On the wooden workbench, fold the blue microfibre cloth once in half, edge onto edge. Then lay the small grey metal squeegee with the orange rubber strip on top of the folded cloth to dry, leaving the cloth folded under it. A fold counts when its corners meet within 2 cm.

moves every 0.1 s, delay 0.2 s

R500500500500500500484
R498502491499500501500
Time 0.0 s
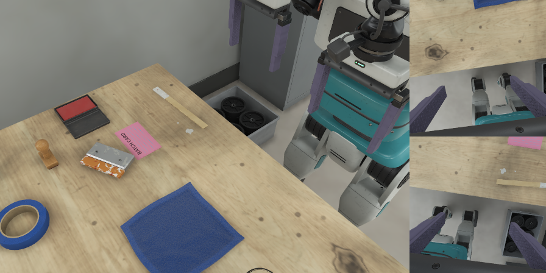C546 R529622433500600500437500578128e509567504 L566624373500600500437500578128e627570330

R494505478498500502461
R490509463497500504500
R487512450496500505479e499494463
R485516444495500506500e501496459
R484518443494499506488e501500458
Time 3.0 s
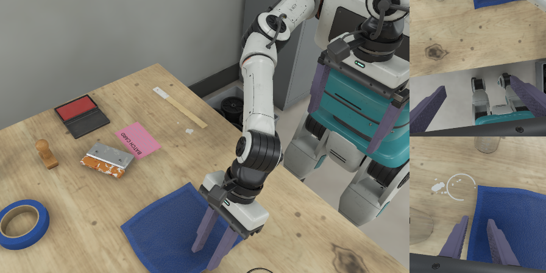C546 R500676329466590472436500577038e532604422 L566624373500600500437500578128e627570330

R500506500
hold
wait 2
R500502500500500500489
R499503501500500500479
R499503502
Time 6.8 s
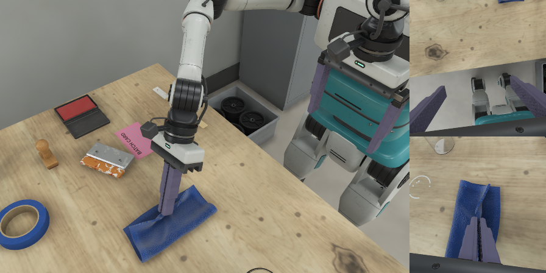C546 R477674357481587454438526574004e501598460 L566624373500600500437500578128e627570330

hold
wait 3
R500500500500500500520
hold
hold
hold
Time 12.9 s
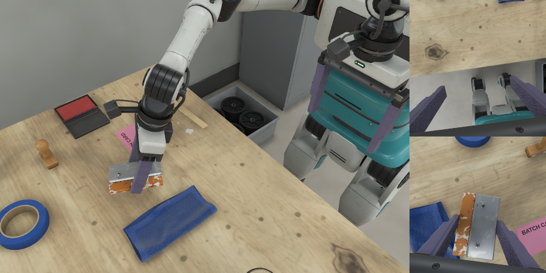C546 R464665370469595490470500595074e509592447 L566624373500600500437500578128e627570330

R532507468498477503500
R523511477499484502500
R514512486499490501500
R506507494
R502502499500499500500
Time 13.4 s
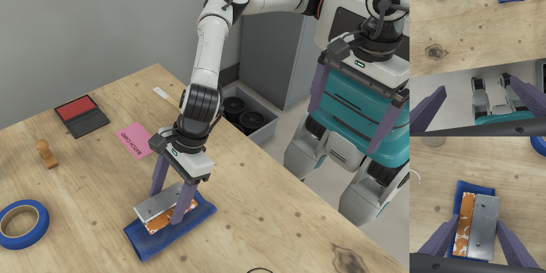C546 R479670354471593477437500578074e512593443 L566624373500600500437500578128e627570330

hold
hold
R499508500
R499515500
R500515500
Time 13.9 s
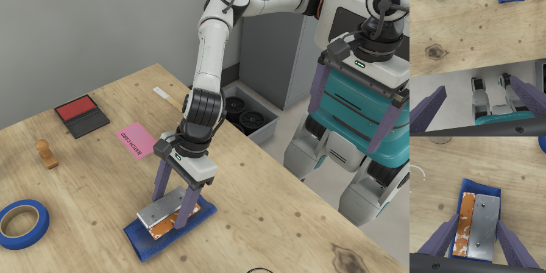C546 R479672354471593477436500577074e512595442 L566624373500600500437500578128e627570330

R500509500
hold
R500500500
hold
hold
R500500500500500500517
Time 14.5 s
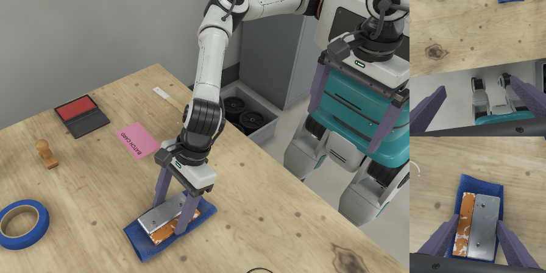C546 R479676354471593477437500577074e511597442 L566624373500600500437500578128e627570330

hold
hold
hold
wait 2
R500494500
R500484500
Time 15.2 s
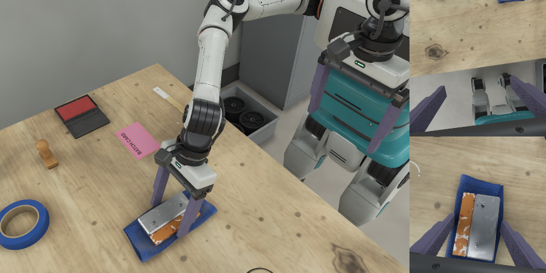C546 R479676354471593476437500577091e511597442 L566624373500600500437500578128e627570330

R501470502
R503457505
R505451507
R506455509500500500500
R506469508
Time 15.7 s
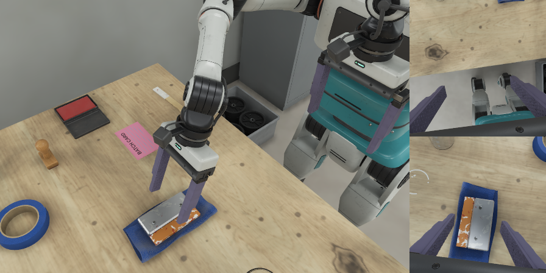C546 R480658356471593476437500577091e511588445 L566624373500600500437500578128e627570330

R503486504
hold
hold
hold
hold
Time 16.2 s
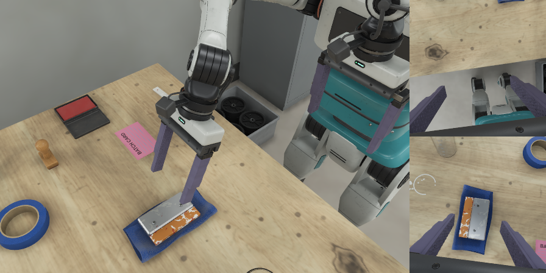C546 R482650358471593476436500577091e511583448 L566624373500600500437500578128e627570330

hold
hold
hold
hold
hold
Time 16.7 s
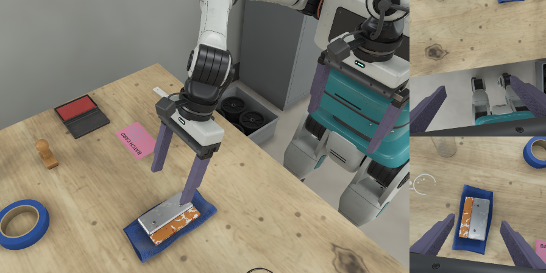C546 R482650358471593476436500577091e511583448 L566624373500600500437500578128e627570330

hold
hold
hold
hold
hold
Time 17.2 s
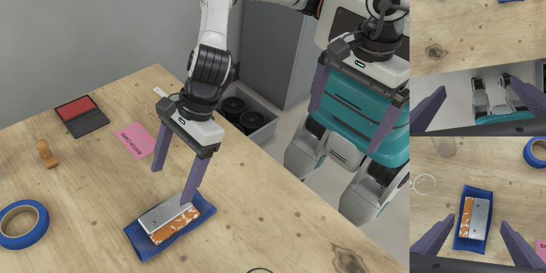C546 R482650358471593476436500577091e511583448 L566624373500600500437500578128e627570330

done
